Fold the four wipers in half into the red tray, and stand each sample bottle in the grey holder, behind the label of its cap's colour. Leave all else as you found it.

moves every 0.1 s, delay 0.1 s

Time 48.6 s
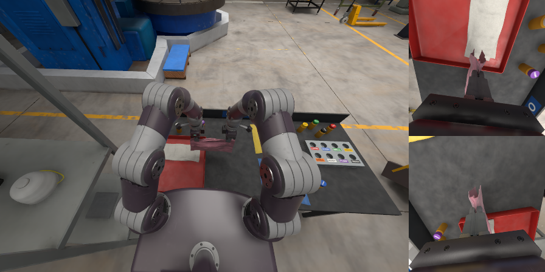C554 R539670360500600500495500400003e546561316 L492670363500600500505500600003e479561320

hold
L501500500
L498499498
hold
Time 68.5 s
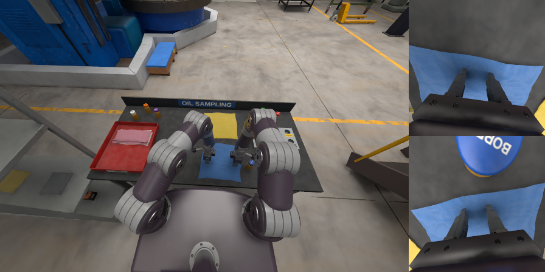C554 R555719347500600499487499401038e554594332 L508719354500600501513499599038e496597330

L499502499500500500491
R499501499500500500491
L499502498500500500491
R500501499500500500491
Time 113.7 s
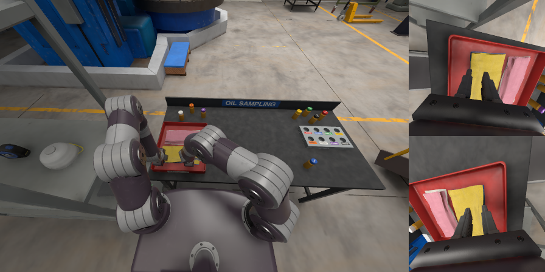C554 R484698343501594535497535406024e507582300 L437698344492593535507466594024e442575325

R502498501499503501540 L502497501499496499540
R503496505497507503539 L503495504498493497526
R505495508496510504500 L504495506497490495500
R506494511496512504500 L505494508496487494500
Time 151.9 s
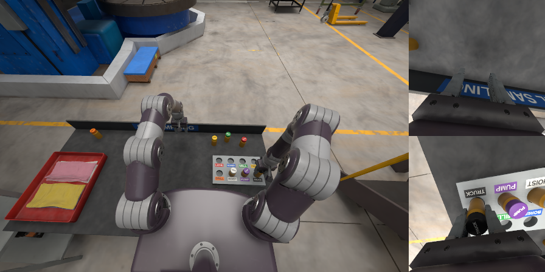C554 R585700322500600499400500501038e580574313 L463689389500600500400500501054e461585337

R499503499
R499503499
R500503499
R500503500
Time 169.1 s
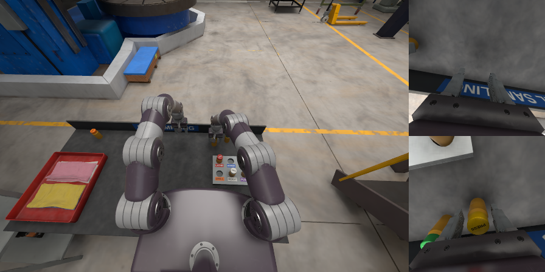C554 R522710383500600499400500502062e533604335 L463690389500600500400500501054e461586337

hold
hold
R500499499500500500495
hold
R501500499500500500495
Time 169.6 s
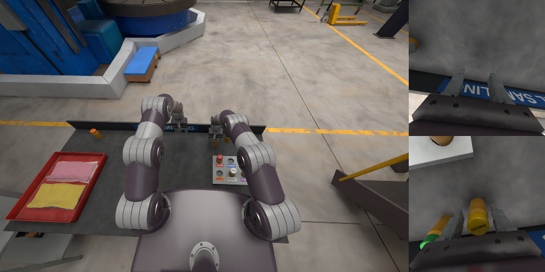C554 R522710383500600499400500502057e533604335 L463690389500600500400500501054e461586337

hold
R500499498500500500495
hold
R500499499500500500495
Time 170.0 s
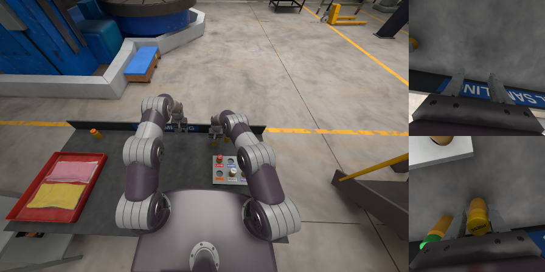C554 R522710383500600499400500502049e533604335 L463690389500600500400500501054e461586337

hold
R501499499500500500495
hold
R501499499500500500495
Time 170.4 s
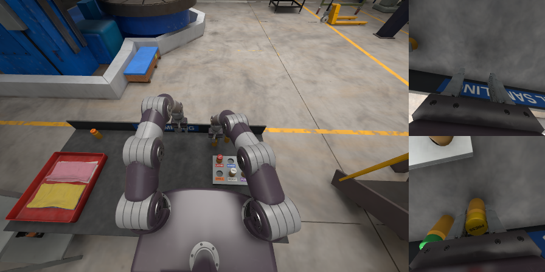C554 R522710383500600499400500502039e533604335 L463690389500600500400500501054e461586337

hold
R500499499500500500495
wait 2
R500492499501500501505
R501484499
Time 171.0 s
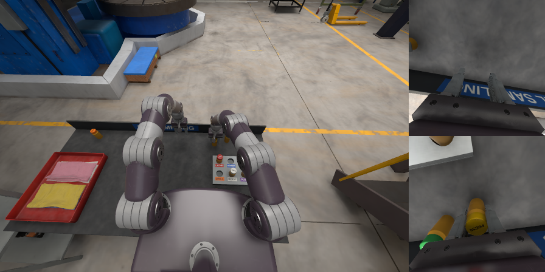C554 R522709383500600500400500502038e533603334 L463690389500600500400500501054e461586337

R502476498
R504472496
R509473493
R515479490
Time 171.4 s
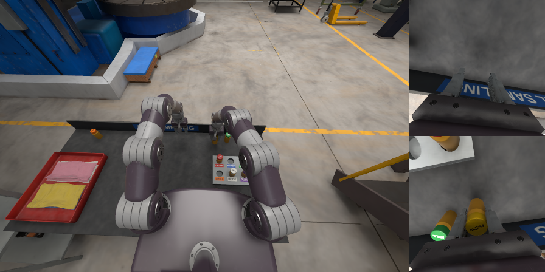C554 R523700382499600500400499502038e535593333 L463690389500600500400500501054e461586337

R520487488
R523492486
R525495484
R527496483
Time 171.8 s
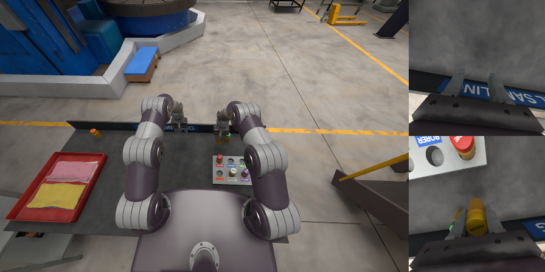C554 R532695377499600500400499502038e540585331 L463690389500600500400500501054e461586337

R529497481
R531497480
R531497481
R531498481
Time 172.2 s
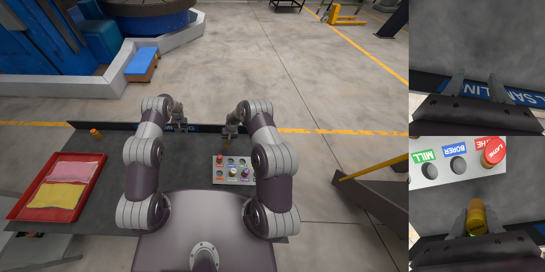C554 R544694369499600500400499502038e548580328 L463690389500600500400500501054e461586337

R530499481
R529499482
R528500482
R528500482
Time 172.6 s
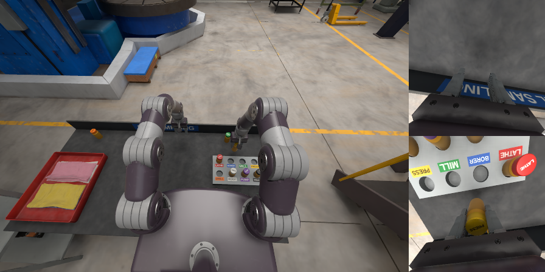C554 R557694362499600500400499502038e556577326 L463690389500600500400500501054e461586337

R528500482
R529500482
R529500482
R528501482
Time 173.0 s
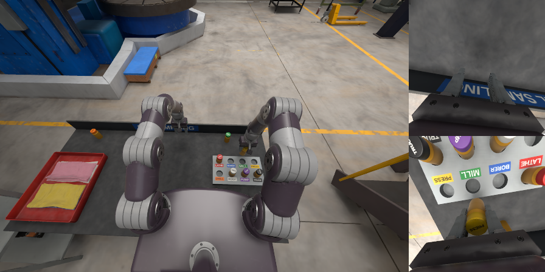C554 R571695354499600500400499502038e565575323 L463690389500600500400500501054e461586337

R526501482
R525502483
R524504484
R521506486
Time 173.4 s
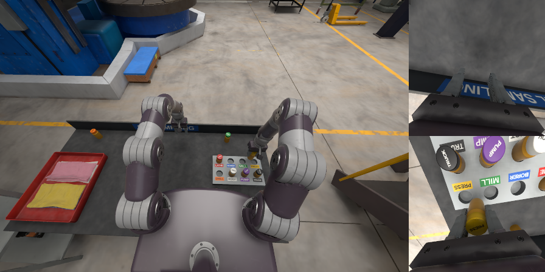C554 R581696347499600500400499502038e573575320 L463690389500600500400500501054e461586337

R514509491500500499500
R506511495
R501507498
hold
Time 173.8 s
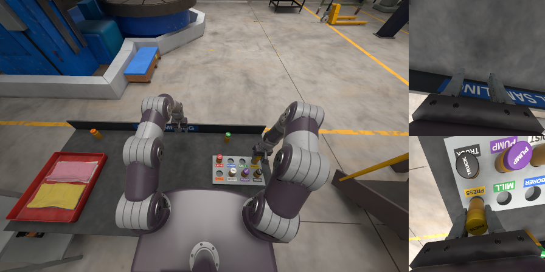C554 R586700344499600500400499502038e576578321 L463690389500600500400500501054e461586337

hold
hold
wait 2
R499500499
R499501499
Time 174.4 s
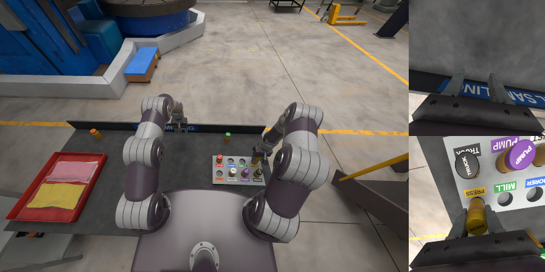C554 R586701344500600500400500502038e576578321 L463690389500600500400500501054e461586337

R499502499
R499502499
R499503499
R500504499
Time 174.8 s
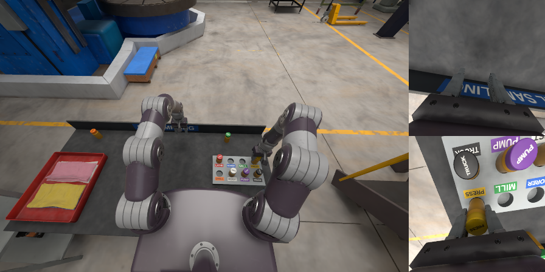C554 R586702344500600500400500502038e576580321 L463690389500600500400500501054e461586337

R500504499
R500503499
R499503499
R499503499
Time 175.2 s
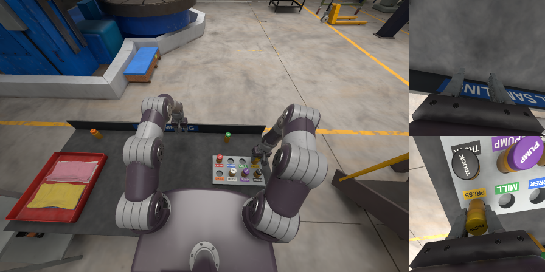C554 R586704344500600500400500502038e577582322 L463690389500600500400500501054e461586337

R500504499
R500504499
R499503499
R499503499
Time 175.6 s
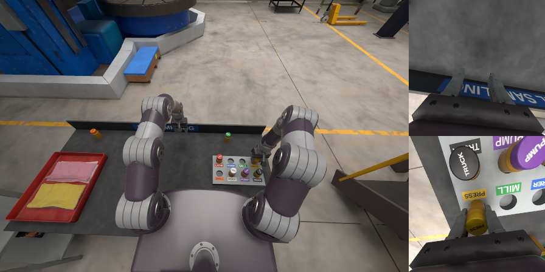C554 R586706344500600500400500502038e577583322 L463690389500600500400500501054e461586337

R500503499
R500503499
R500504499
R499504499
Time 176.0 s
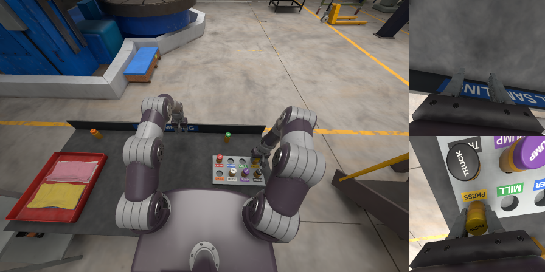C554 R586708344500600500400500502038e577585323 L463690389500600500400500501054e461586337

R500499499
hold
R500499499
hold
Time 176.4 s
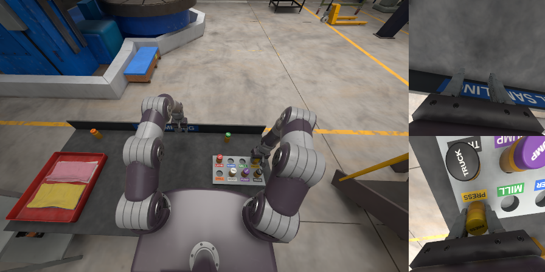C554 R586708344500600500400500502038e577585323 L463690389500600500400500501054e461586337

hold
hold
R499499499500500500524
hold
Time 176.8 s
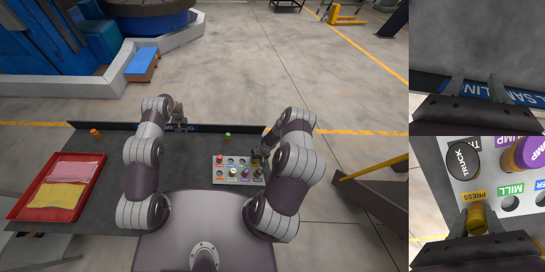C554 R586708344500600500400500502056e577585323 L463690389500600500400500501054e461586337

hold
hold
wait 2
R500491499
R500482499
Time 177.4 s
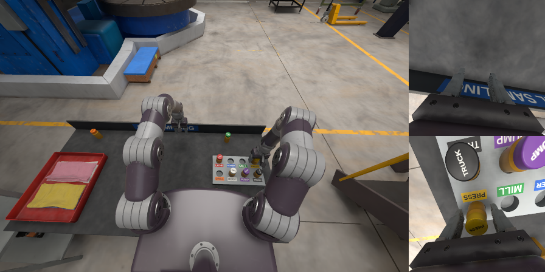C554 R586708344500600500400500502062e577584323 L463690389500600500400500501054e461586337

R500474499499499500500
R499470500
R495469504
R490472510
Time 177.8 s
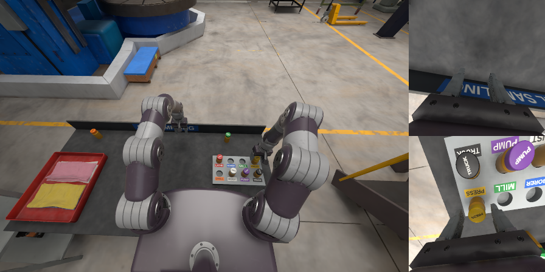C554 R586697345500600499400500501062e575574319 L463690389500600500400500501054e461586337

R486481516
R482490519
R479495524
R476496527
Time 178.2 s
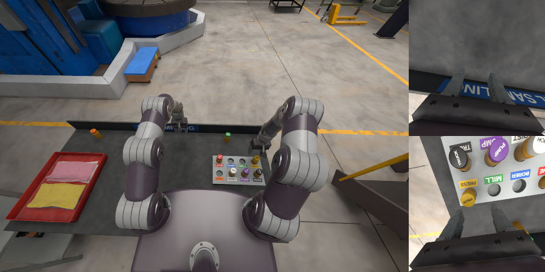C554 R578690354500600499400500501062e568572321 L463690389500600500400500501054e461586337

R474497528
R473498529
R473498529
R474499528
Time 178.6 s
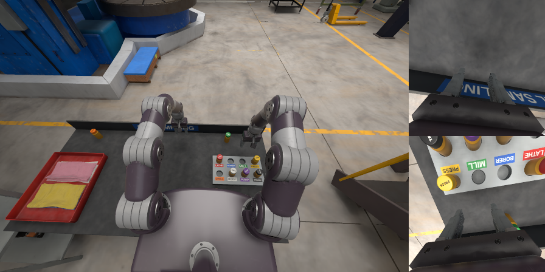C554 R567689367500600498400500501062e561576326 L463690389500600500400500501054e461586337

R475500527
R476501526
R477502526
R477503525
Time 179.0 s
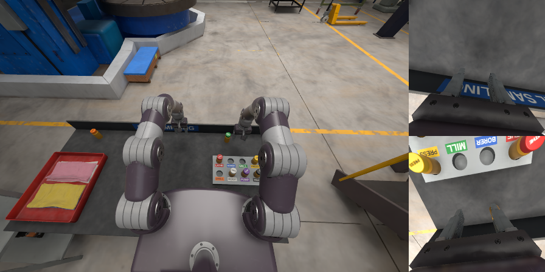C554 R556690379500600498400500501062e554582331 L463690389500600500400500501054e461586337

R478504524
R480504522
R484503518
R488503513
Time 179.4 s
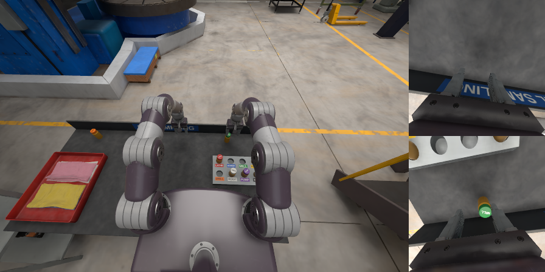C554 R548691388500600498400500501062e549591335 L463690389500600500400500501054e461586337

R494502506
R498500501
hold
R500499499
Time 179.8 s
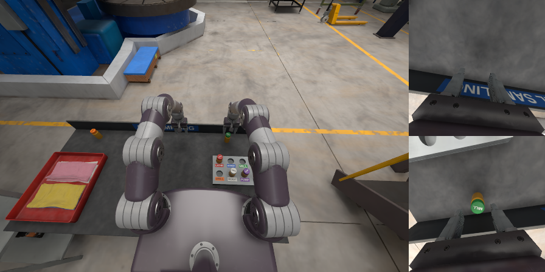C554 R546692390500600499400500501062e548593335 L463690389500600500400500501054e461586337

hold
R500503500
R500508500500501500500
R500514500
R500518500
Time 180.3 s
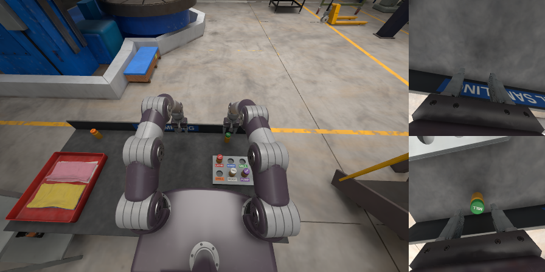C554 R546695391500600499400500502062e548596336 L463690389500600500400500501054e461586337

R500519499501500500500
R500519499
R500519499
R500519499
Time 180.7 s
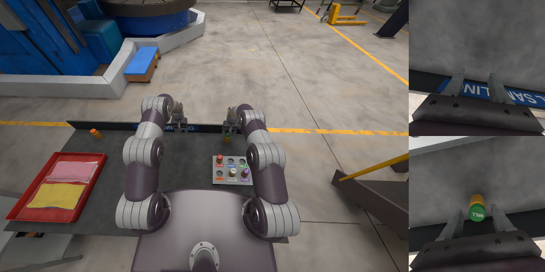C554 R546705391500600499400500502062e548604337 L463690389500600500400500501054e461586337

R500515499
R500511499
hold
hold
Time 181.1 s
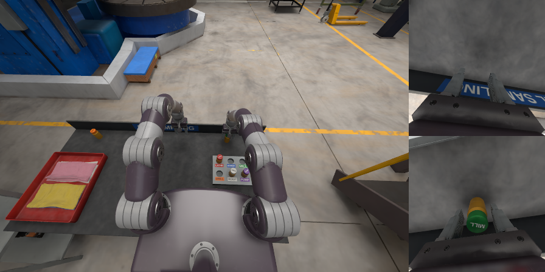C554 R546710391500600499400500502062e548609337 L463690389500600500400500501054e461586337

hold
hold
R501499499500500500495
hold
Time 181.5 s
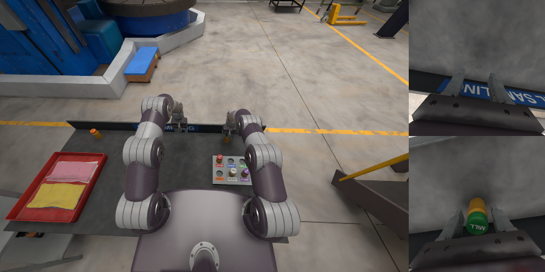C554 R546710391500600499400500502059e548608338 L463690389500600500400500501054e461586337

R500499498500500500495
hold
R500499499500500500495
hold
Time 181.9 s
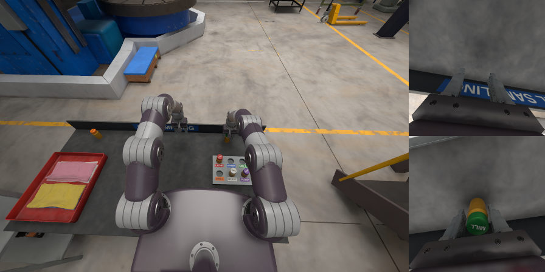C554 R546710391500600499400500502047e548609338 L463690389500600500400500501054e461586337

R500499499500500500495
hold
R500499498501500500495
hold
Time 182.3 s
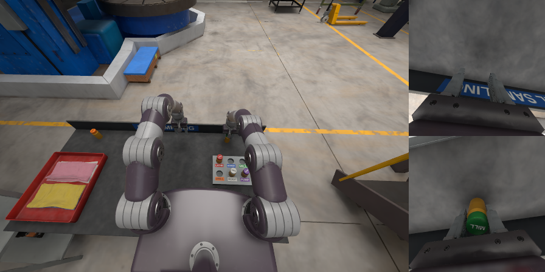C554 R546710391500600499400500502039e548608337 L463690389500600500400500501054e461586337

R500499499500500500495
hold
R500499499500500500495
hold
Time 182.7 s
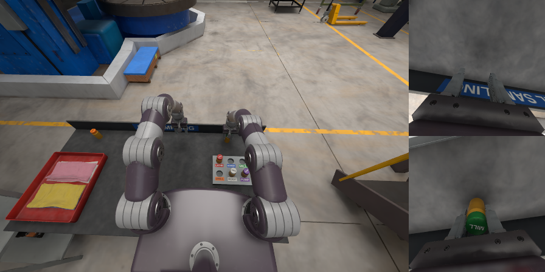C554 R546710391500600499400500502038e548608338 L463690389500600500400500501054e461586337

hold
R500492499500500500505
R500483499
R501475496
R503471493
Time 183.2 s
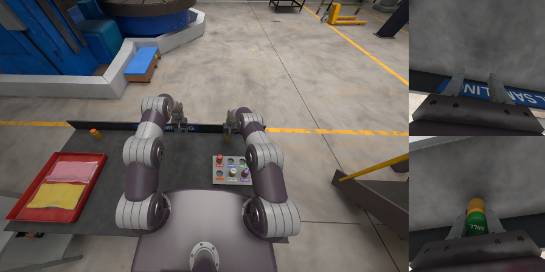C554 R546704391500600500400500502038e548602337 L463690389500600500400500501054e461586337

R505473487
R508479481
R511487475
R513492471
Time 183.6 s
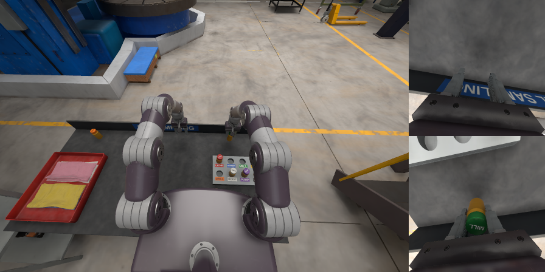C554 R550695382500600500400500502038e550589334 L463690389500600500400500501054e461586337

R514495467
R515496465
R515497465
R515499466
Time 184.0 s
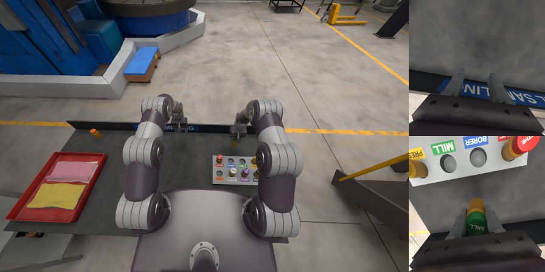C554 R556694368500600500400500502038e554580328 L463690389500600500400500501054e461586337

R515500467
R514501468
R514502468
R513503468
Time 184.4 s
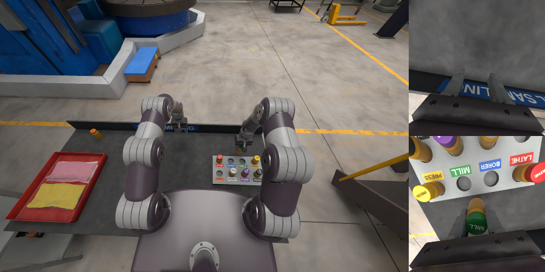C554 R562695356500600500400500502038e558575324 L463690389500600500400500501054e461586337

R512504471
R511506475
R507510483
R503512491
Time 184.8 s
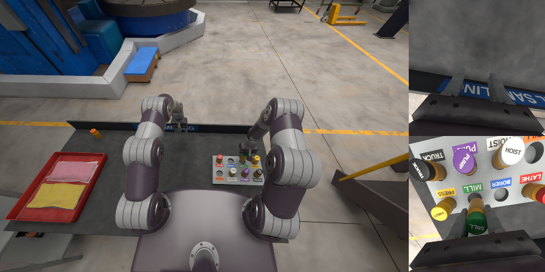C554 R566698346500600499400500502038e562575322 L463690389500600500400500501054e461586337

R501508497
hold
hold
hold
hold
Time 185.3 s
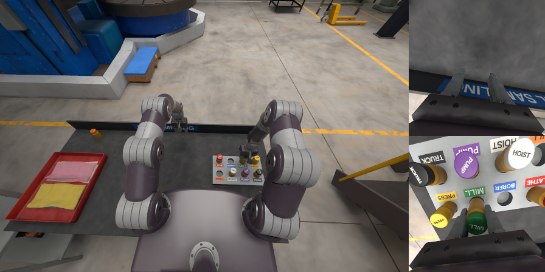C554 R567700345500600499400500502038e562577323 L463690389500600500400500501054e461586337

hold
R500500499
R500501499
R500502499
R499502499
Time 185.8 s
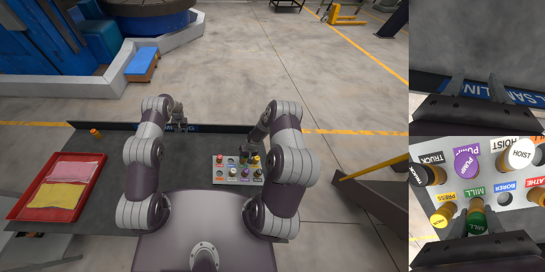C554 R567701345500600499400500502038e563578323 L463690389500600500400500501054e461586337

R499503499
R500504499
R500504499
R500503499
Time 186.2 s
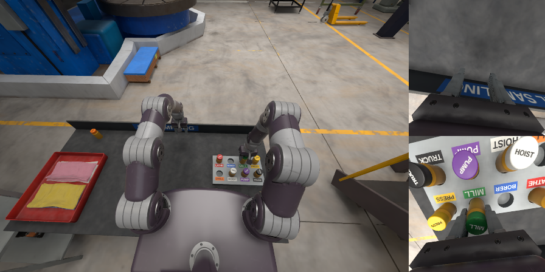C554 R567703345500600499400500502038e563579324 L463690389500600500400500501054e461586337

R500503499
R500504499
R500504499
R500504499
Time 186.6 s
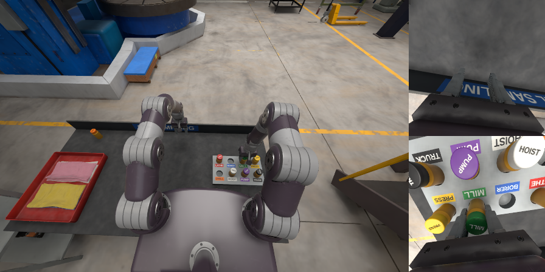C554 R567705345500600499400500502038e563581325 L463690389500600500400500501054e461586337

R500503499
R499503499
R499504499
R500504499
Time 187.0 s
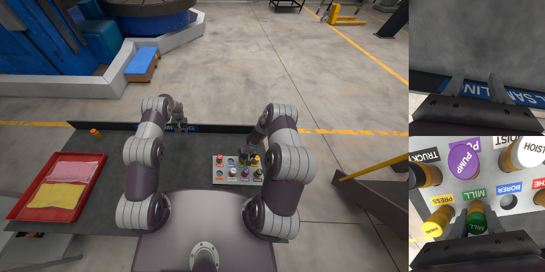C554 R567707345500600499400500502038e563583325 L463690389500600500400500501054e461586337

R500504499
R500503499
R500499499
hold
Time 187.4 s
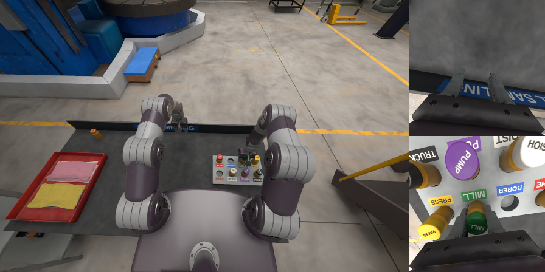C554 R567708345500600499400500502038e563584326 L463690389500600500400500501054e461586338

hold
hold
hold
hold
R500499499500500500522
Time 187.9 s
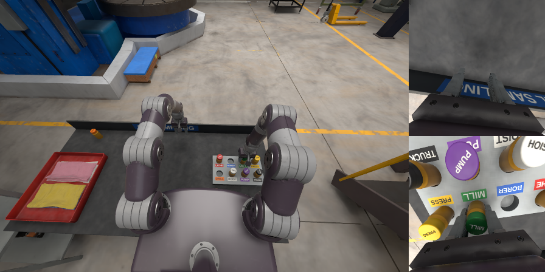C554 R567708345500600499400500502038e563584326 L463690389500600500400500501054e461586337

hold
hold
hold
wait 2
R499493499
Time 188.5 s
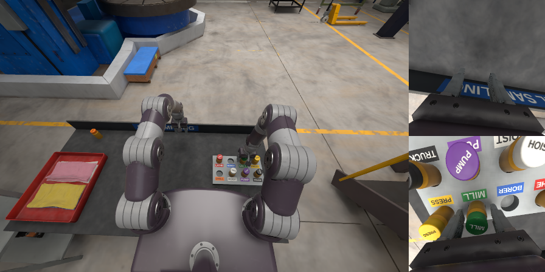C554 R567708345500600499400500502060e563584326 L463690389500600500400500501054e461586337

R499485499
R499477499
R500472499500499500500
R503469497
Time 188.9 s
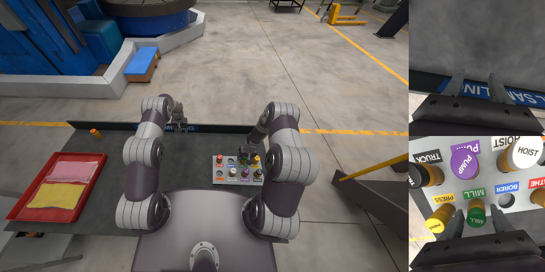C554 R566699345500600500400500501060e562576322 L463690389500600500400500501054e461586337

R506470495500500500500
R509478493
R512486490
R517491488
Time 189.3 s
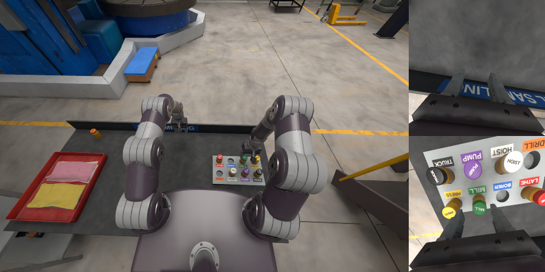C554 R570690343500600500400500501060e564567317 L463690389500600500400500501054e461586337

R522493486
R526494483
R528495481
R526497483
